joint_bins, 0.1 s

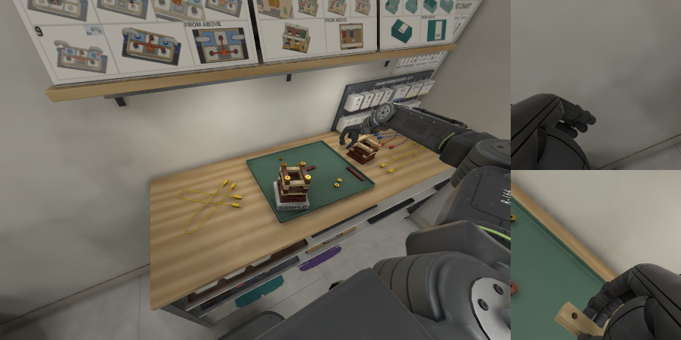R joints 105 83 -114 64 109 -48 -22, 497 -624 141, -1 1 -100, 100 -4 -1, 11, tips 12 27 104, 19 50 105, 5 51 104, -8 34 48, -18 34 43. L joints 35 116 -47 113 89 -39 28, 401 519 204, 0 0 -100, -97 -26 0, 81, tips 13 10 103, 18 -89 104, 3 -90 105, -11 -90 102, -24 -88 86. Torso joints 708. Base. Head -25 44. Camera 126 -35 562, 65 -30 -69, -42 -91 0

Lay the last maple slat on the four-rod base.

124 123 131 111 140 118 108 0 128 128 128 128 128 128 128 128 128 128 128 128 128 128 128 128 128 128 128 128 128 128 255 128 128 128 128 128 128 128 128 128 128 128 128 128 128 128 128 128 128 128 128 128
